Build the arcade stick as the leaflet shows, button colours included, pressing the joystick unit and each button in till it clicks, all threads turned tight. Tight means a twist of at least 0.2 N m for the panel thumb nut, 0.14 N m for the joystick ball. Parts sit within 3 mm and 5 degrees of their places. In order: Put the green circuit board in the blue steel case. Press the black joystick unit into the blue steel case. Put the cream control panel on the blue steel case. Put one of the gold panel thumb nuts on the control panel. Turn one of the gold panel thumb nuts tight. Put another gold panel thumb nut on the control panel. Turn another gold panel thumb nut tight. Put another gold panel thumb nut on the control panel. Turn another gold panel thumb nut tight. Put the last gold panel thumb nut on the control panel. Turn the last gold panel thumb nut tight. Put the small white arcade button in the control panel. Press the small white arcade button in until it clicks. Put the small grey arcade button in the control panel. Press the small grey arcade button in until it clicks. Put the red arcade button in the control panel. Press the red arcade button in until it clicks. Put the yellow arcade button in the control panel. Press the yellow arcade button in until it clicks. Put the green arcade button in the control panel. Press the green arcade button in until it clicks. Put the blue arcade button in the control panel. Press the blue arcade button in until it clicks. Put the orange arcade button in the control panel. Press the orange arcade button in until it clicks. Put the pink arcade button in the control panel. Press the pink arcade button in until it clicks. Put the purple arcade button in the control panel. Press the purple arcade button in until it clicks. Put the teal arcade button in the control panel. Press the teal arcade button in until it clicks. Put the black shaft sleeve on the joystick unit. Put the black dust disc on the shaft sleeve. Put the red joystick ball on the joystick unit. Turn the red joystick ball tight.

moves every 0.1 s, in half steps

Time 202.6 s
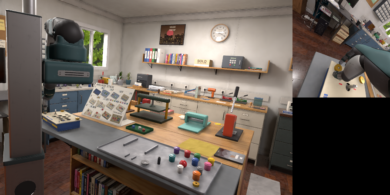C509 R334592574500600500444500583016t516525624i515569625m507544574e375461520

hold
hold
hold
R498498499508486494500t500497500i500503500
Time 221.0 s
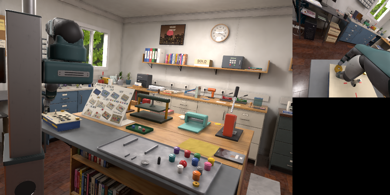C509 R334592575481598497467497594010t507528623i516563625m507545563e376462521

R502498501502490492500t502490500i499511500m500500502
R500496500502490492500t506489500i499513500m500500506
R498490499502490492500t506493501i499508500
R498486499502492494500t506499501i500502500m499500506
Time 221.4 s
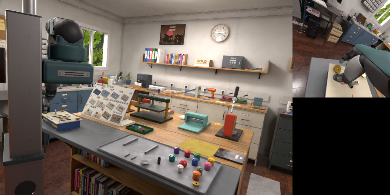C509 R334591575487599497460497592026t512518624i515574625m507544568e376461520

R500490500m499499505
Rm500499505
hold
Rm500500502
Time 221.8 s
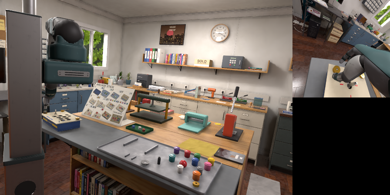C509 R334590575488599497459497591023t514520624i515573625m507543574e376459520

R501496498t501501500
R502478499t501505500i500496500m500500499
R509460498t501501500i500501500m500501500
R536456492500504500500i499500500m500500501
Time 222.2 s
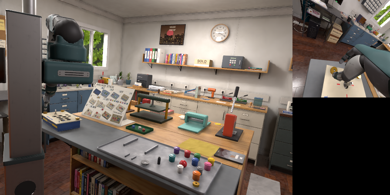C509 R336585575488599498460497592021t515522624i515573625m506544574e377455520

R569464485500510500500t500498500i500501500m500500501
R593480482500514500500
R602494479500516500500
R609502478500518500500
